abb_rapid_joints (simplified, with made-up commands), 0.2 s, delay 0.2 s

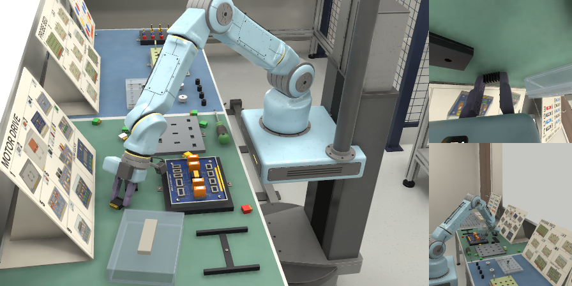R joints -26 46 16 91 -21 20 -5, 578 403 16, 31 35 -88, -75 66 0, 27. Torso joints 420. Base. Camera 562 1447 852, -16 -83 -54, -99 16 4
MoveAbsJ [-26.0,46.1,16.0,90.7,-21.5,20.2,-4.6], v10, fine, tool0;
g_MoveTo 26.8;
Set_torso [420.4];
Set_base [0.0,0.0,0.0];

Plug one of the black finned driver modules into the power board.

MoveAbsJ [-25.7,45.3,16.4,90.8,-21.5,21.2,-5.0], v40, fine, tool0;
g_MoveTo 0.0;
Set_base [0.0,0.1,0.0];
